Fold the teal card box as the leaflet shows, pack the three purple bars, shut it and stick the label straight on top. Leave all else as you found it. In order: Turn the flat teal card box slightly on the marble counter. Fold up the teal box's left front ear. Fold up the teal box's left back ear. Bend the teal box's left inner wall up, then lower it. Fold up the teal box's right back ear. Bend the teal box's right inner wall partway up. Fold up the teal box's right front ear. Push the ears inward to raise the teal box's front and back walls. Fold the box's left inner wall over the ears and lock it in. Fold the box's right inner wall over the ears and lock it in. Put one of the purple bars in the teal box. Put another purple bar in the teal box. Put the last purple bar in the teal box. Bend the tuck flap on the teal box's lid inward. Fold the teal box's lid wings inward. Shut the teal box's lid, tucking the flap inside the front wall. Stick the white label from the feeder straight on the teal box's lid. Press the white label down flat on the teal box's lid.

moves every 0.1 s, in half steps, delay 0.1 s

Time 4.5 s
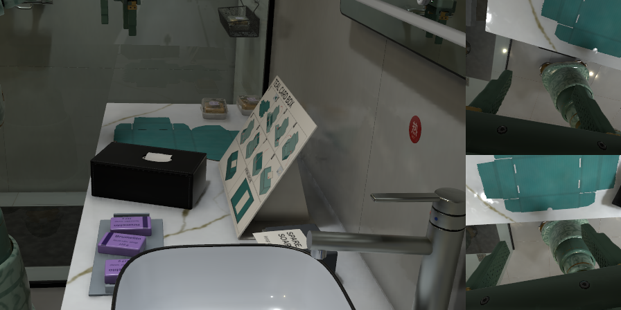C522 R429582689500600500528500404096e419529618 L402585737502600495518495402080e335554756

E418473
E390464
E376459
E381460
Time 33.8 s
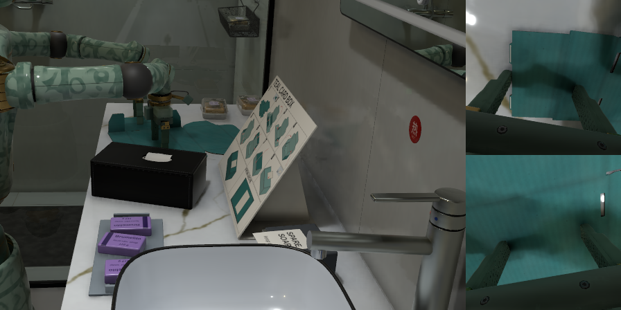C522 R452664678500600500537500407094e443596608 L428664733510599496525494403081e354609759

R499526498496498499503 L504492495510498465500e453520520
R499526498496498499503 L506490493505492468500
R499526498496498501503 L508490494501482473500
L510488495496476484500
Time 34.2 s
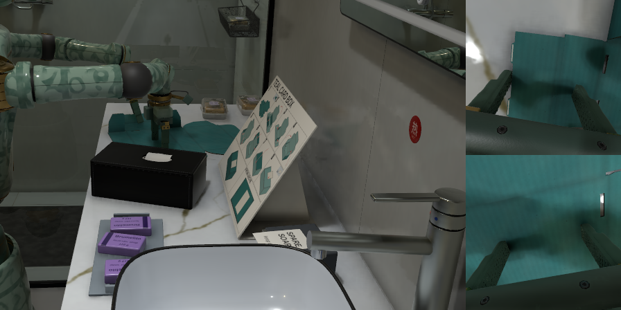C522 R452664678501600500537500407095e443596608 L429662733533594505531494405081e346612762

L510484495489474495500
L509476490490482499500
L506468485
L506460481497502503500
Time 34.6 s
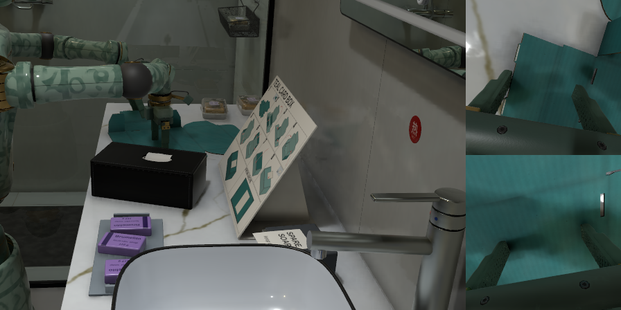C522 R452665678500600500537500407095e443596608 L430657732535594506542490410081e347609762

L507458475496504507494
L510458474495504511500
L512458472496504513488
L515460469496504513500
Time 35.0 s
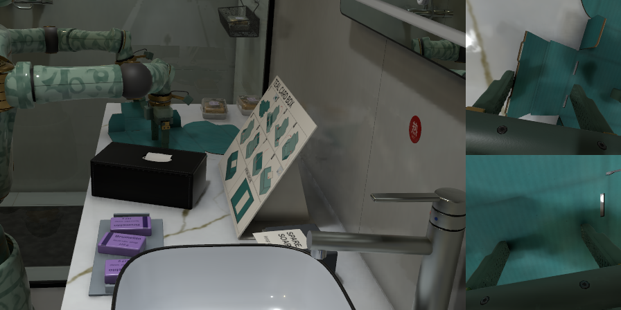C522 R452665678500600500537500407095e443596609 L431648727528596503540491409069e353603760

L516466465494506513494
L515470463494506513500
L515474461496504513493
L518478459497504512500
